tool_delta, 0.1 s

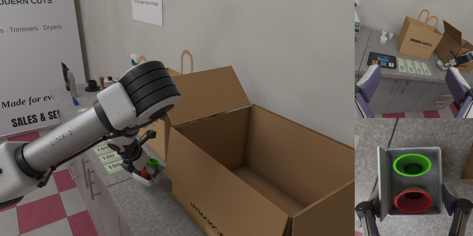R -103 591 789, 29 88 37, 79 0 -61, 79. L -779 282 1041, 96 11 26, 28 -36 -89, 96. Camera 648, 0 43 90, 100 0 0

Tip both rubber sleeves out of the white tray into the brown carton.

R529476465497500505486 L500500500500500500500
